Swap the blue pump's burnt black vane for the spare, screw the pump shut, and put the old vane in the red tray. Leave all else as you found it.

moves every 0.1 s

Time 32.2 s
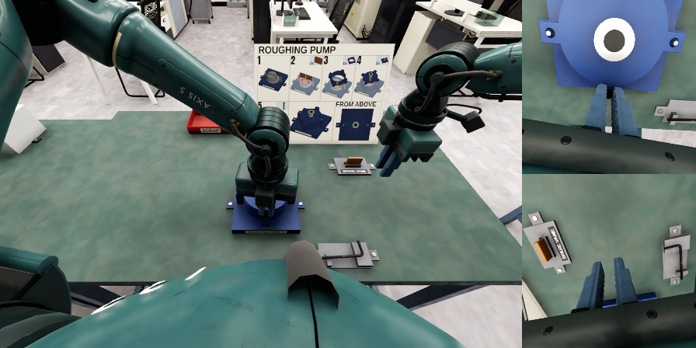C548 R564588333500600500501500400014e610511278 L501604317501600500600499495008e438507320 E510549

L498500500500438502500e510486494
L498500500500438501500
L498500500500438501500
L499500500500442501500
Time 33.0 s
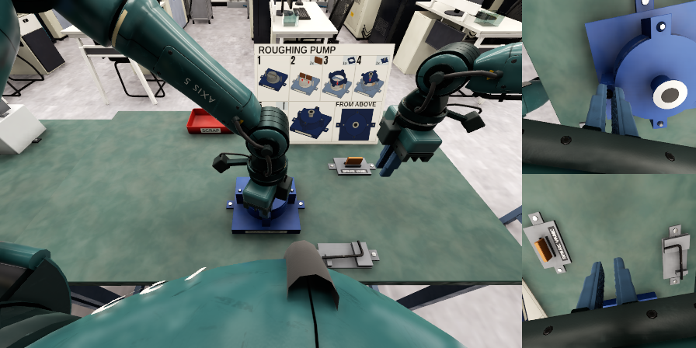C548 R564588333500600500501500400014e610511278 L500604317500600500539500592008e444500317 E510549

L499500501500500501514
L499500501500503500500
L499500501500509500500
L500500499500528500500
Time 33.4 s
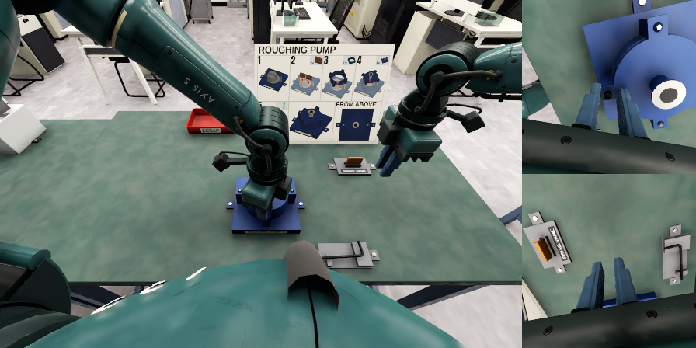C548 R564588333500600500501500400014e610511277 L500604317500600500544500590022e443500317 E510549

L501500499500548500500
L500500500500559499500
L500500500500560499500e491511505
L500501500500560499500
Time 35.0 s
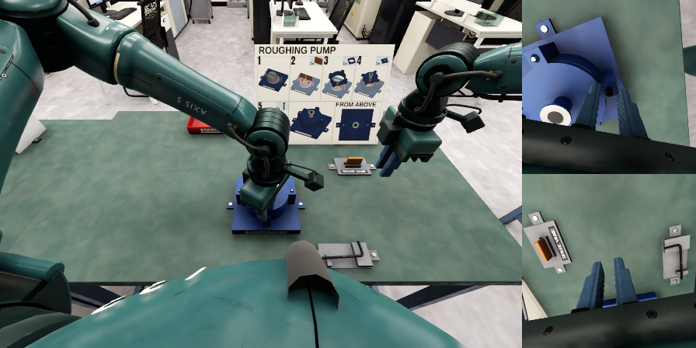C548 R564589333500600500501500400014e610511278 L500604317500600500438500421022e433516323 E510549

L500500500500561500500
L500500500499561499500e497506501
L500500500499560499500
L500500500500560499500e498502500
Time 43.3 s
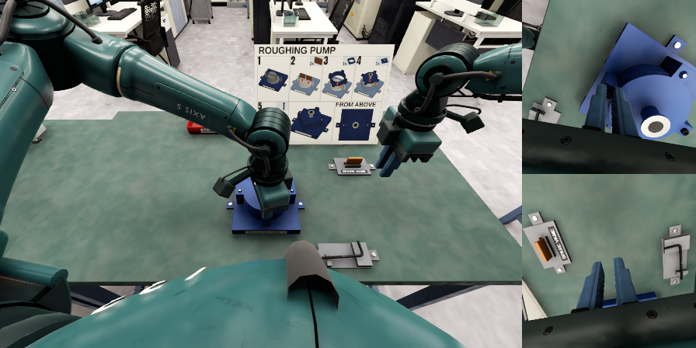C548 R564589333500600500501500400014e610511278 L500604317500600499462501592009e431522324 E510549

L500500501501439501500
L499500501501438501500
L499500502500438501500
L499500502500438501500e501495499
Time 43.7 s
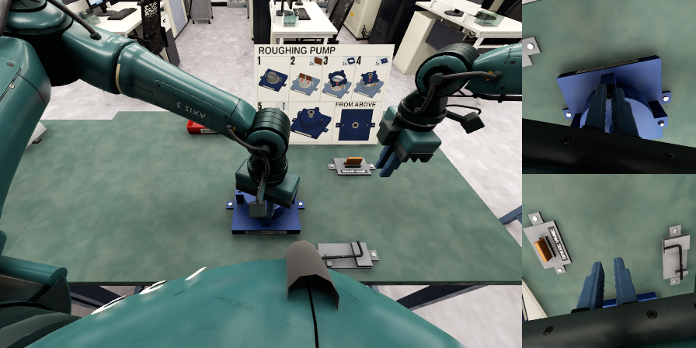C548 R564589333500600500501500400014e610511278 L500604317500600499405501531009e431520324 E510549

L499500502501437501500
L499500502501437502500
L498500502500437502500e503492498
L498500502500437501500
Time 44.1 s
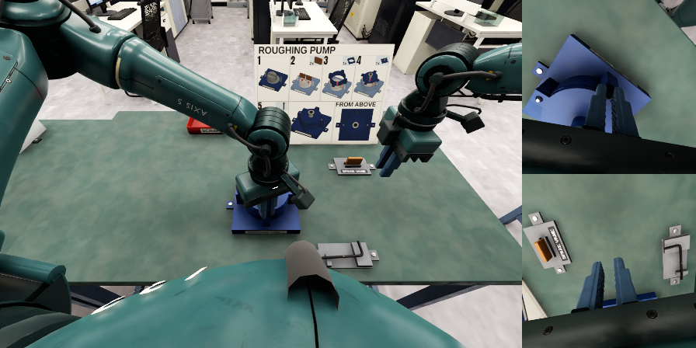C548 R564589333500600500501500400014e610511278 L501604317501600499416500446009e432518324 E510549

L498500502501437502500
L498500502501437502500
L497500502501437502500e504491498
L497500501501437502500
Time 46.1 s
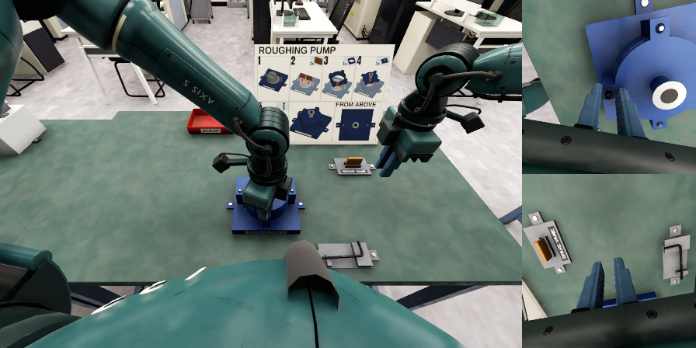C548 R564589333500600500501500400014e610511278 L500604317500600500540500592022e442501318 E510549

hold
hold
hold
L500496500500512500500
L501491500500527500500e494499499
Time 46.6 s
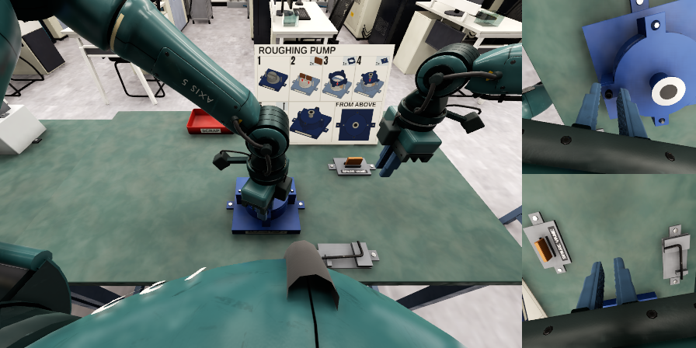C548 R564589333500600500501500400014e610511278 L500603317500600500549500587022e442501318 E510549

L501486500500541499500
L500483500500550499500
L500484502500553500500
L500487505500555500500
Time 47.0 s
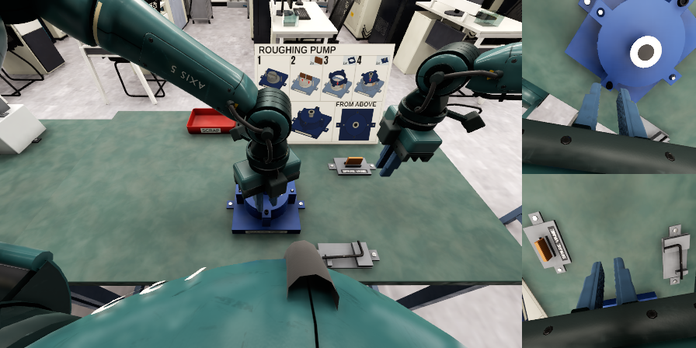C548 R564588333500600500501500400014e610511277 L500596318500600500594500534022e437502318 E510549

L500492510500556499500
L500497515499556499500e491513505
L500500518500556499500
L501500518500556500500
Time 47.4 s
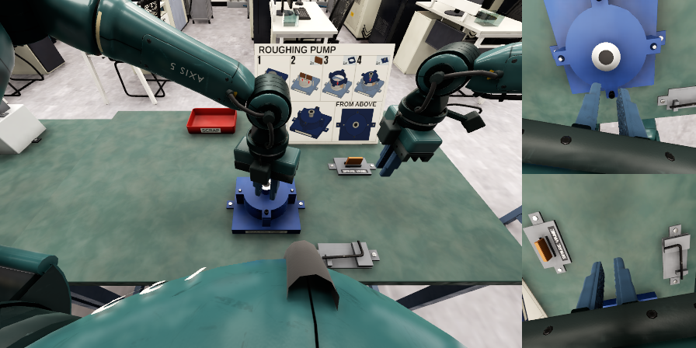C548 R564588333500600500501500400014e610511277 L500595323500600500594500465022e432507320 E510549

L501500519500556499500
L500500519500556499500
L500500518500556499500e497512504
L500500518500557499500e499510503
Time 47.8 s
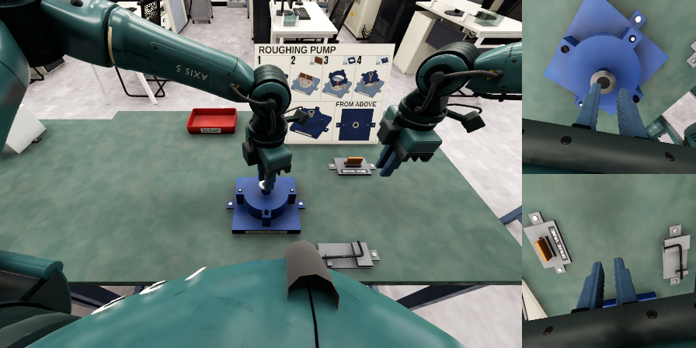C548 R564588333500600500501500400014e610511277 L500595332500600500531500405022e430514322 E510549

L501500519500557499500e499510503
L500501519500556499500e499511503
L500500519500556499500
L500500518500556499500
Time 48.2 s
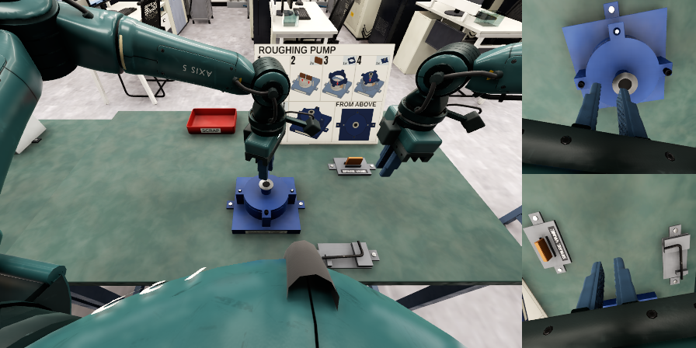C548 R564588333500600500501500400014e610511277 L500595338500600499462499408022e430518323 E510549

L501500518500556499500
L501501519501556499500
L501501518501556499500e503507502
L500502516500556499500e504506502
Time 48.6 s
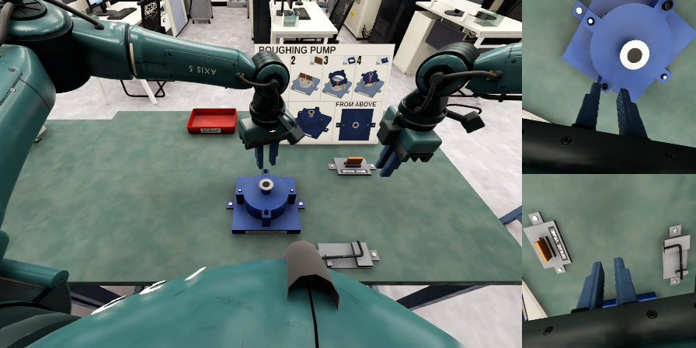C548 R564589333500600500501500400014e610511277 L500595347500600500404500472022e430523324 E510549

L500507511500556500500
L500514506500556499500
L500517502500555499500
L500518501500552499500
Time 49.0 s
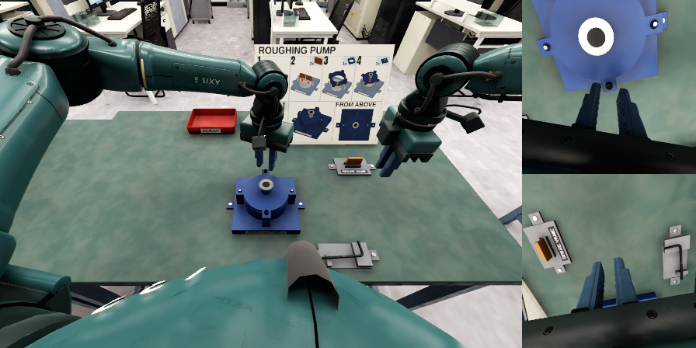C548 R564589333500600500501500400014e610511278 L500601349500600499413500549022e431528325 E510549

L500515500501543499500
L500511500501532500500
L500505500500517500500
L500502500500506500500
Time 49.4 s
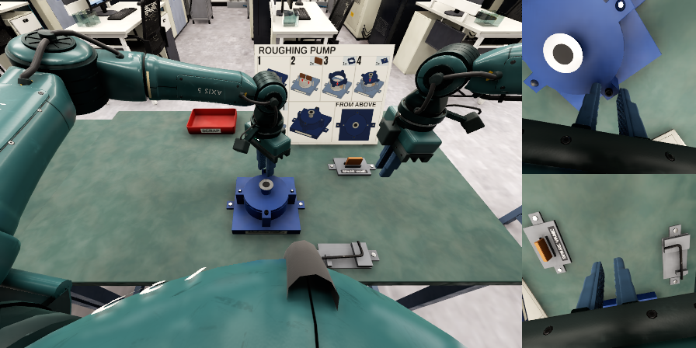C548 R564589333500600500501500400014e610511278 L500605349500600500438500578022e431532326 E510549

hold
hold
L499500499
L499501499500500500478
L499501499
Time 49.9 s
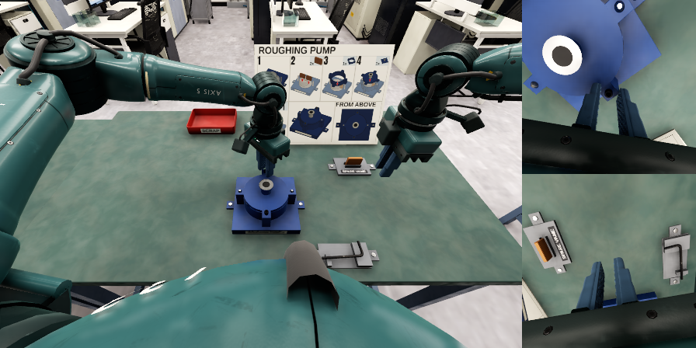C548 R564589333500600500501500400014e610511278 L500605349500600500438500578022e431532326 E510549

hold
hold
L499501500500496500500e502496500
L499501500500475501500
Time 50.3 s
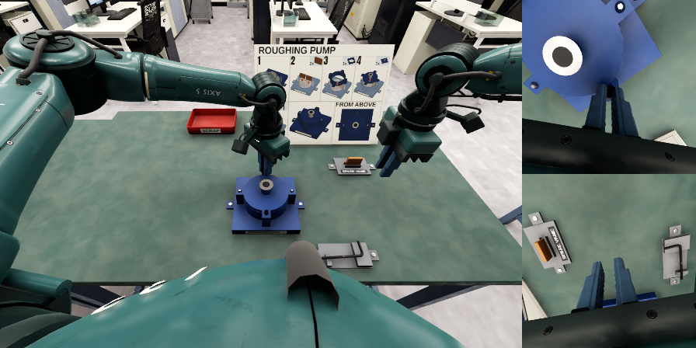C548 R564589333500600500501500400014e610511278 L500605349500600500437500577008e431531326 E510549

L499500500500453501500
L499500500500442501500
L499500500500440501500
L499500500500439501500
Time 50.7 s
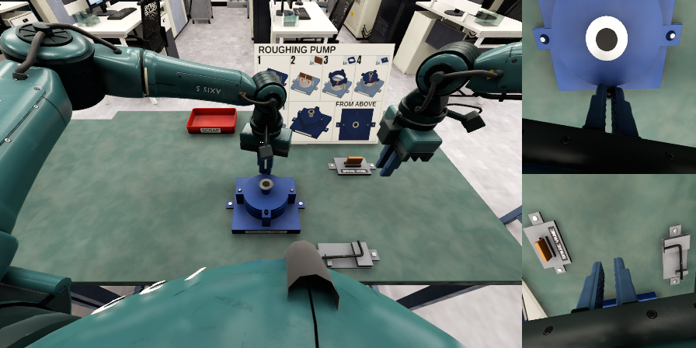C548 R564588333500600500501500400014e610511277 L500604349500600500403500525008e431530326 E510549

L499500500500439501500e503494500
L499500500500439501500
L499500500500439501500
L499500500500439501500
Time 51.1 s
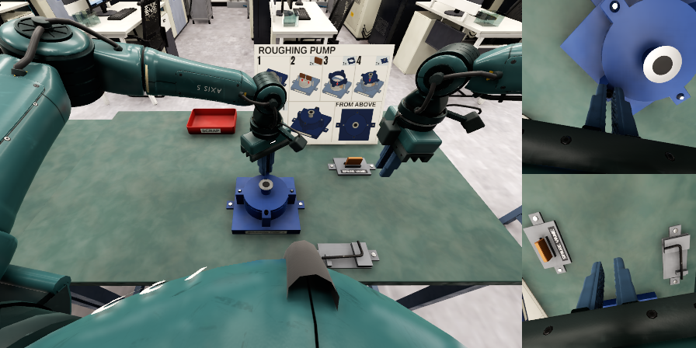C548 R564589333500600500501500400014e610511278 L500605349500600500426500433008e432528325 E510549

L498500500500440501500e501493499
L498501500499439501500
L498501500499439501500
L498501500500439501500
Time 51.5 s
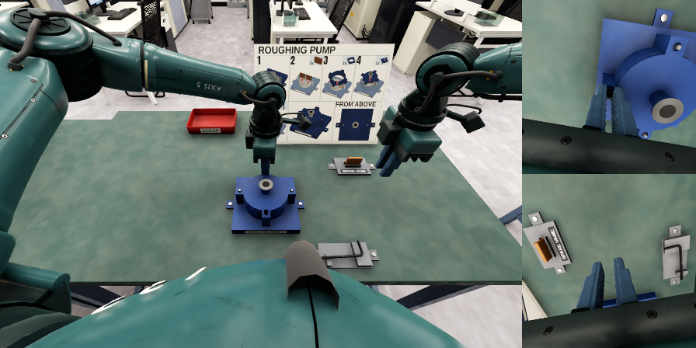C548 R564589333500600500501500400014e610511278 L500605349501600500502500400008e432526325 E510549

L498501500500439502500e504491499
L498501500500439502500
L498501500499440502500
L498501500500439501500
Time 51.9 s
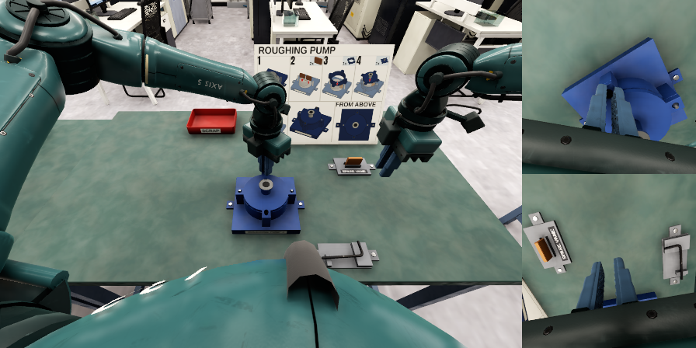C548 R564589333500600500501500400014e610511278 L500605349501600500578500437008e434523325 E510549

L498501500500440501500
L498501500500439502500e506489498
L498501499499439502500
L498501499499439501500
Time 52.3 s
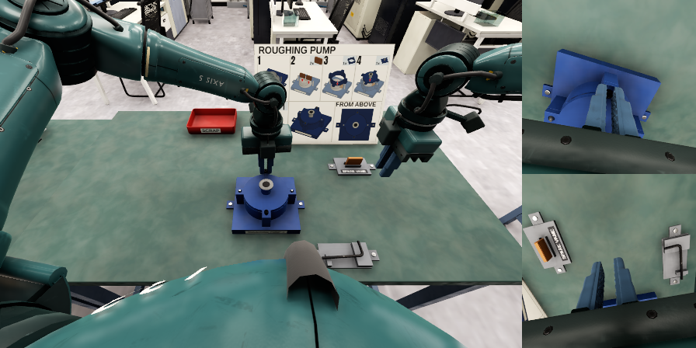C548 R564589333500600500501500400014e610511278 L500605349500600500598500519008e436520324 E510549

L499501499500440501500
L499501500500440502500
L499501500499440502500
L499501500499439501500
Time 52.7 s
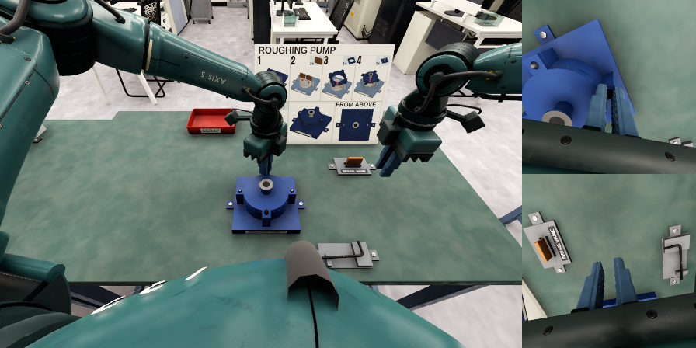C548 R564589333500600500501500400014e610511278 L500604349500600500549500587008e438516324 E510549

L499501500500444501500
L499501500500464501500
L499501500500485501500
hold
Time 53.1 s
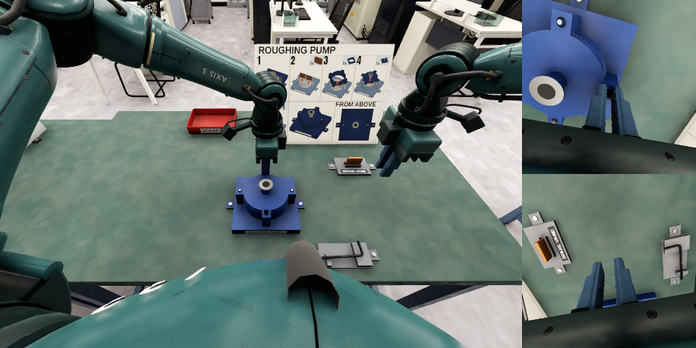C548 R564589333500600500501500400014e610511278 L500604349500600500497500600008e439514323 E510549

L499501500500500500500
hold
L499501500500501500513
L499501500500503500500
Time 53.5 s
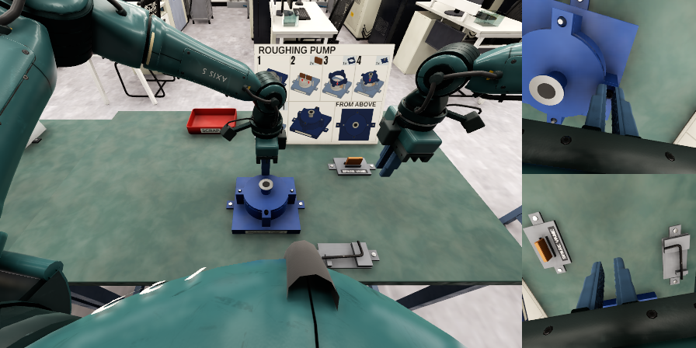C548 R564589333500600500501500400014e610511278 L500605349500600500497500600013e439514323 E510549

L499501500500509500500e501499500
L500500500500529500500
L501499500500549500500
L501500500500559499500
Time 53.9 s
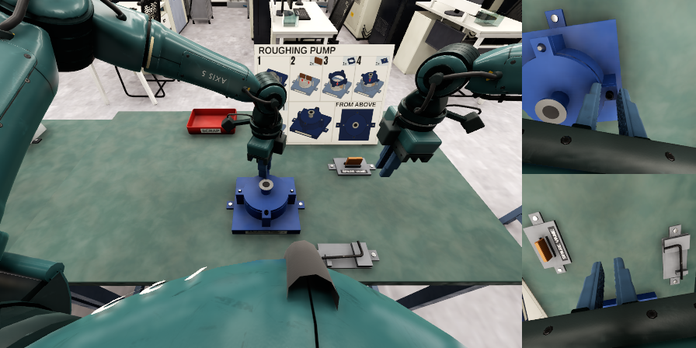C548 R564589333500600500501500400014e610511278 L500605349500600500544500590021e439515323 E510549

L500500500500560499500
L500500500500561499500
L500500500500561499500
L500500500500562499500
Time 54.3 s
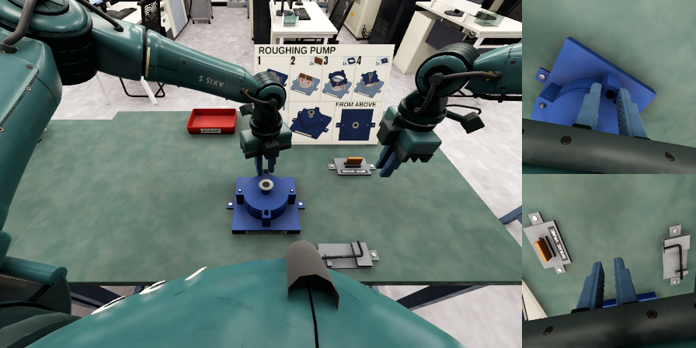C548 R564589333500600500501500400014e610511278 L500605349500600500594500534021e436520324 E510549

L500500500500561499500e497506501
L500500500500561499500
L500500500500561499500
L500500500500560499500
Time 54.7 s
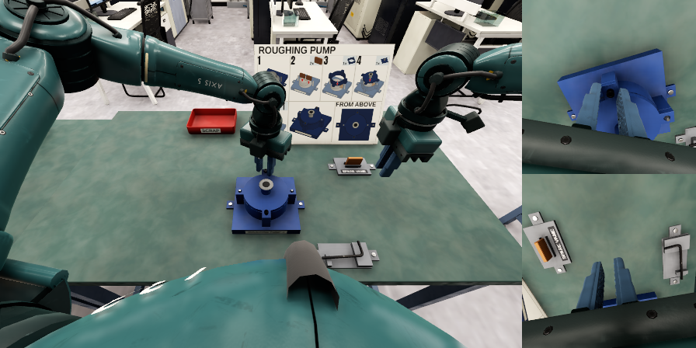C548 R564589333500600500501500400014e610511278 L500605349500600500581500441021e434523325 E510549

L501500500500561499500
L500500500500561499500e500505501
L500500500500561499500
L500500500500560499500
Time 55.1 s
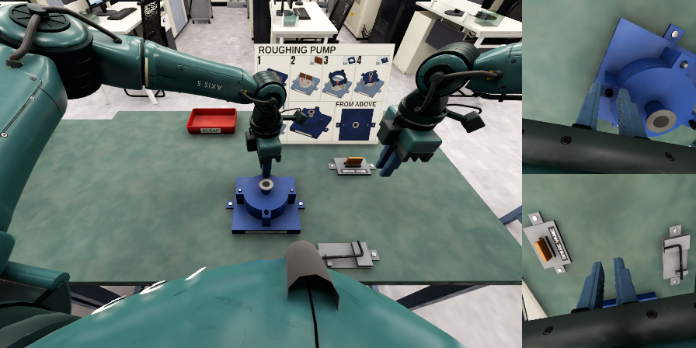C548 R564588333500600500501500400014e610511278 L500604349500600499507499400021e433525325 E510549

L500500500500561499500
L500501500501562499500
L500500500500561499500e498502500
L500500500500560500500
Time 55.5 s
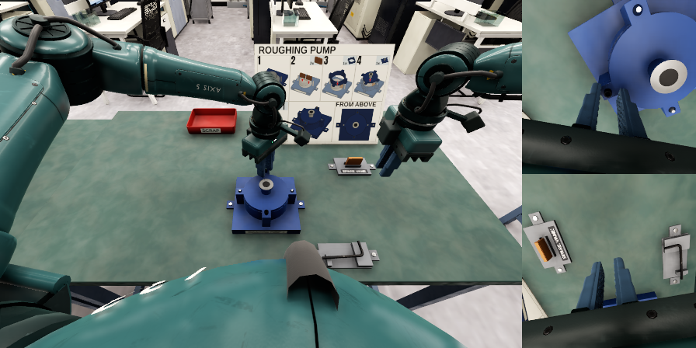C548 R564588333500600500501500400014e610511277 L500605349500600500428500430021e432528325 E510549

L500500500500561500500
L500501500500561499500
L500500500500560499500
L500500500500561499500e499502500
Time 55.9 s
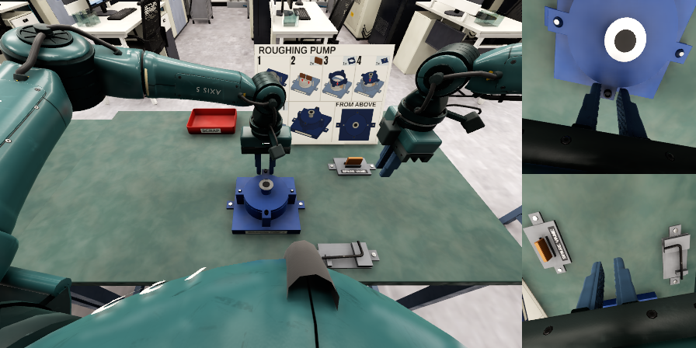C548 R564589333500600500501500400014e610511278 L500605349500600500401500510021e431530326 E510549

L500500500500561499500
L500500501500561500500
L500500500500557500478
L500500500500538500500
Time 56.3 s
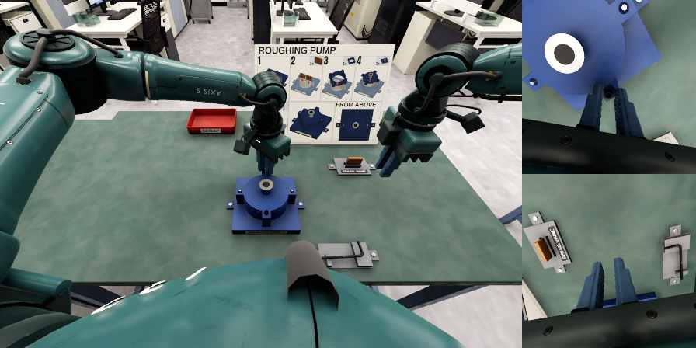C548 R564589333500600500501500400014e610511278 L500605349500600500439500580012e431532326 E510549

L500500500500516500500
L499500500500504500500
hold
hold
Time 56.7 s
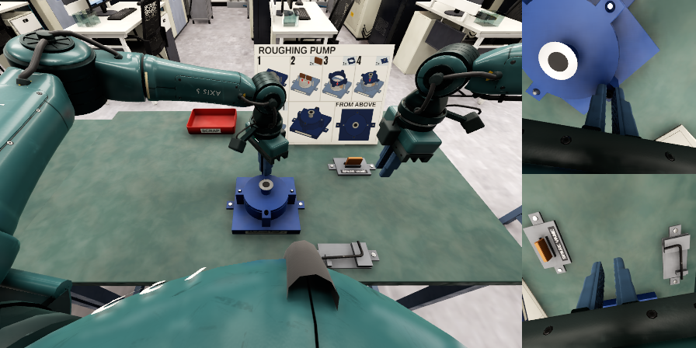C548 R564589333500600500501500400014e610511278 L500605349500600500446500584009e431532326 E510549

L500500500500475501500
L500500500500451501500e503495500
L499500500500440501500
L499500501500439501500
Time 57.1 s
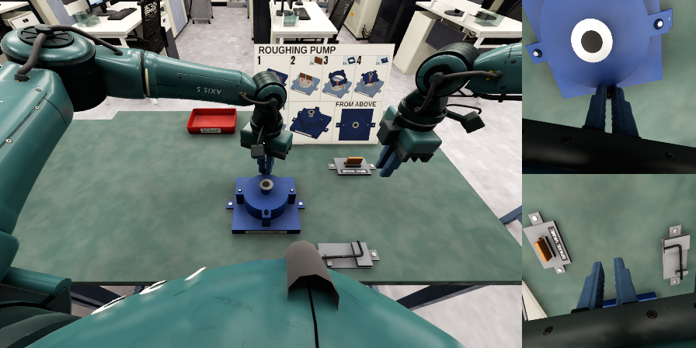C548 R564589333500600500501500400014e610511278 L500605349500600500406500533009e431530326 E510549

L499500501500439501500
L499500501500438501500e502495500
L499500501501438501500
L499500501501438501500
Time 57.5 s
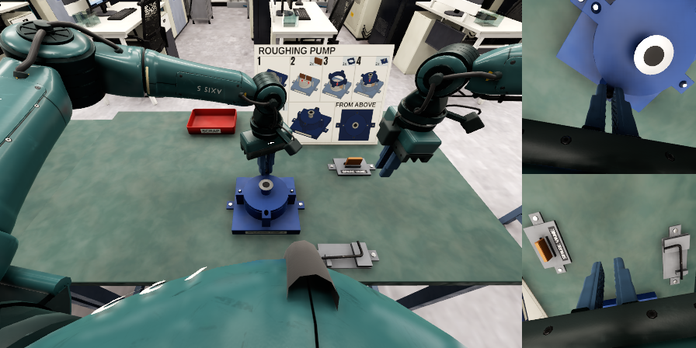C548 R564589333500600500501500400014e610511278 L500605349500600500409500458009e432529326 E510549

L499500501500438501500
L498500500500439501500e501493499
L498500500500438501500
L498500500500438502500
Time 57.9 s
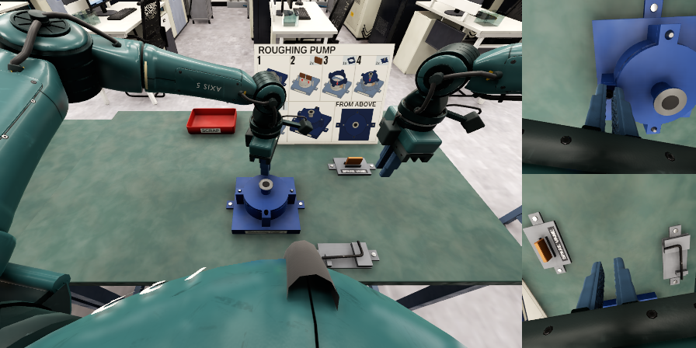C548 R564589333500600500501500400014e610511278 L500604349501600500486500401009e432527325 E510549

L498500500500437502500
L498500500500439501500e503491499
L498500500500438501500
L498500500499438501500
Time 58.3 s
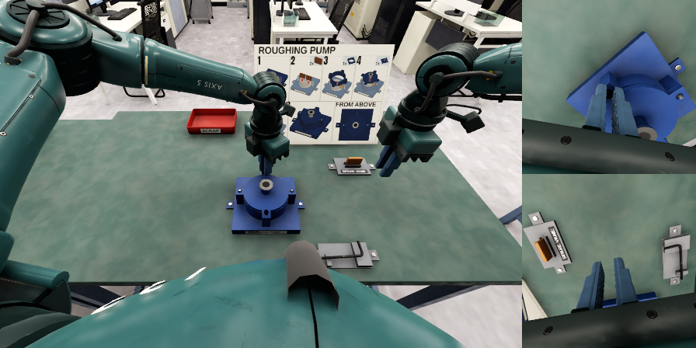C548 R564589333500600500501500400014e610511278 L500605349501600500567500426009e433524325 E510549

L498500500499439501500
L498500500500438502500
L498500500500438502500e505489498
L498500500500438502500
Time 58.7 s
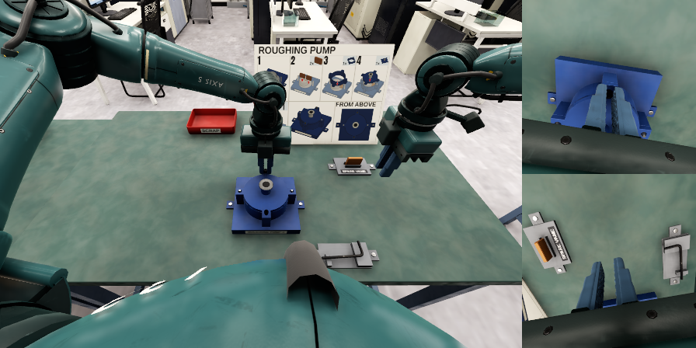C548 R564589333500600500501500400014e610511278 L500604349501600500600499505009e435521325 E510549

L499500500500438501500
L499500500500438501500
L499500500499439501500
L499500500499439501500
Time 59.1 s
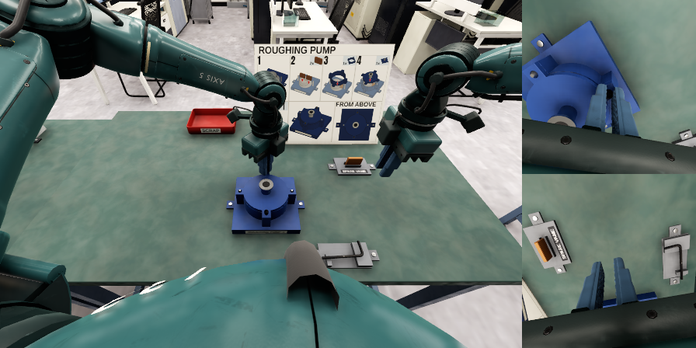C548 R564589333500600500501500400014e610511278 L500604349501600500560500580009e436518324 E510549

L499500500500439502500e509488497
L499500500500442502500
L499500500500463501500
hold
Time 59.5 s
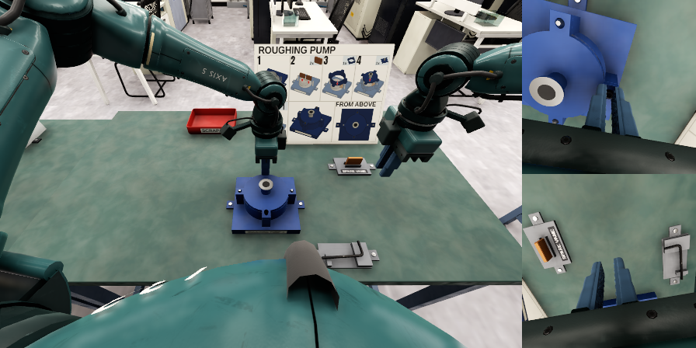C548 R564589333500600500501500400014e610511278 L500604349500600500500500600009e439514323 E510549

hold
L499501500500500500500
hold
L499501500500500500513
L499501500500503500500
L499501500500509500500
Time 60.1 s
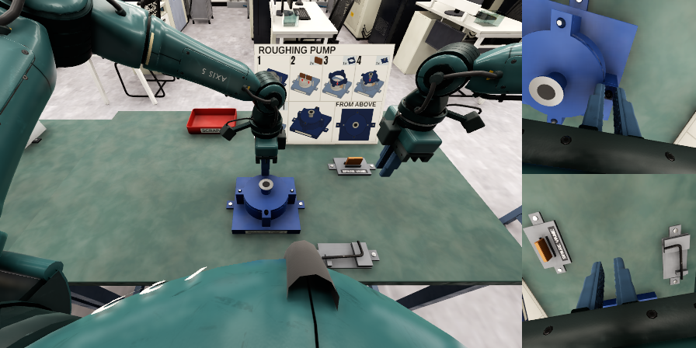C548 R564589333500600500501500400014e610511278 L500605349500600500499500600017e439514323 E510549

L500500500500529500500
L500499500500548500500
L501500500500559499500
L500500500500560499500
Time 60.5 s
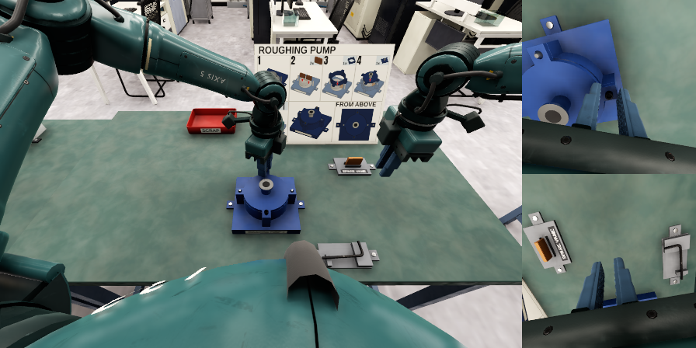C548 R564589333500600500501500400014e610511278 L500604349500600500554500584022e437517324 E510549

L500500500500561499500e496508502
L501500500500561499500
L500500500500561499500
L500500500500561499500
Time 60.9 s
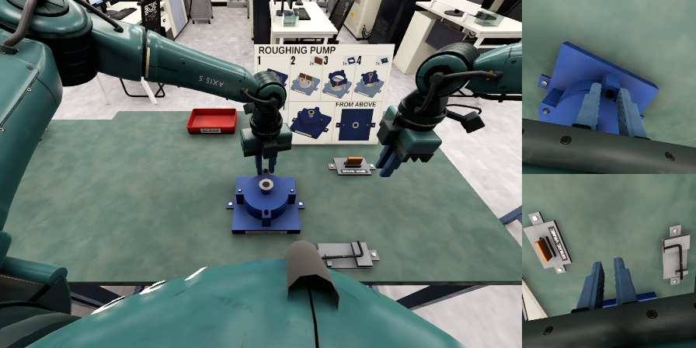C548 R564589333500600500501500400014e610511278 L500605349500600500599500512022e435521325 E510549

L500500500500560499500
L500500500500560499500e498506501
L500500500501561499500
L500500500501561499500
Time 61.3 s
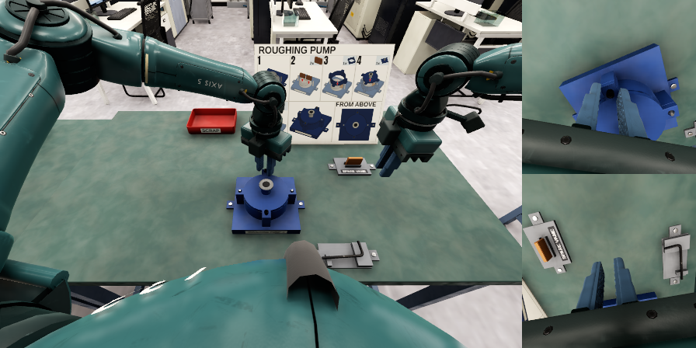C548 R564589333500600500501500400014e610511278 L500604349500600500581500441022e434524325 E510549

L500500500500560499500
L500500500500561500500e500505501
L500500500500561500500
L501500500500561499500
